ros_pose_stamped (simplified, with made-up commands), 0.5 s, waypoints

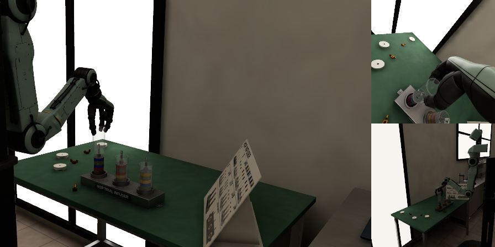R 542 -30 245, 0 0 -100, 100 -9 -1, 47, tips 20 22 148, 31 87 150, 8 88 150, -14 52 67. Base. Camera -893 -818 660, 94 27 -23, 29 -96 5
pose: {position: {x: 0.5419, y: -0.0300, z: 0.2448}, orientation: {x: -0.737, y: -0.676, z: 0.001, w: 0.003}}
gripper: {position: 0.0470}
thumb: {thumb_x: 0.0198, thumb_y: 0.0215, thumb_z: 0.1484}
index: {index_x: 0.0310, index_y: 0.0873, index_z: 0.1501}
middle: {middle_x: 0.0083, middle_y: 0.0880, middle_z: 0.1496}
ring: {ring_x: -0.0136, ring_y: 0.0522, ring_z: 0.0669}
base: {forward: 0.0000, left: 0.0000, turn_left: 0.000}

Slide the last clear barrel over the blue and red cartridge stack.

pose: {position: {x: 0.5410, y: -0.0301, z: 0.2097}, orientation: {x: -0.737, y: -0.675, z: 0.001, w: 0.003}}
gripper: {position: 0.0326}
thumb: {thumb_x: 0.0207, thumb_y: 0.0379, thumb_z: 0.1455}
index: {index_x: 0.0299, index_y: 0.0792, index_z: 0.1480}
middle: {middle_x: 0.0081, middle_y: 0.0799, middle_z: 0.1475}
ring: {ring_x: -0.0136, ring_y: 0.0522, ring_z: 0.0668}
base: {forward: -0.0003, left: 0.0000, turn_left: 0.000}
